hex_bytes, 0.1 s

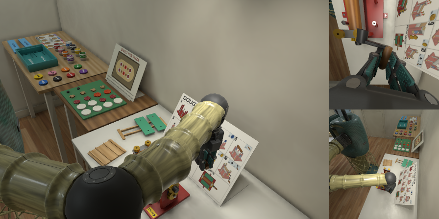R 163 681 654, 0 100 1, 93 0 38, 20. Base. Camera 913, 2 58 82, 100 -3 0

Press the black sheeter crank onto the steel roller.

7297CD8C38047FA714FFF800800800
